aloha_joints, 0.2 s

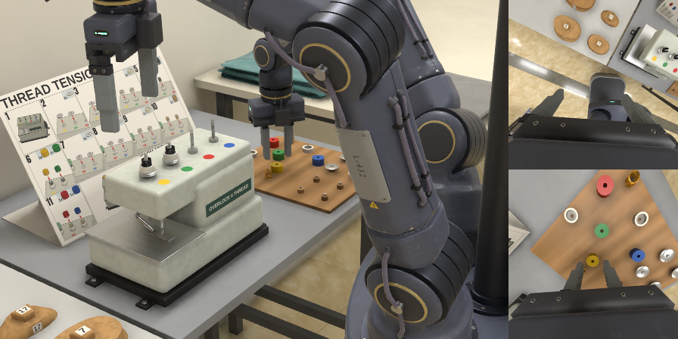R joints 17 31 -23 90 -6 48 26, 430 -472 54, 0 0 -100, -84 -54 0, 37. L joints -16 14 4 62 -21 110 14, 424 222 430, 0 0 -100, 0 -100 0, 110. Torso joints 400. Base. Camera -12 1118 808, 27 -86 -43, -96 -28 -3
[-0.281, 0.242, 0.073, 1.083, -0.368, 1.920, 0.244, 1.00, 0.296, 0.548, -0.396, 1.577, -0.107, 0.843, 0.451, 0.33, 0.400, 0.000, 0.000, 0.000]

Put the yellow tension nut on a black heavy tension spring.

[-0.281, 0.242, 0.073, 1.083, -0.368, 1.920, 0.244, 1.00, 0.307, 0.577, -0.391, 1.580, -0.100, 0.811, 0.449, 0.33, 0.400, 0.000, 0.000, 0.000]
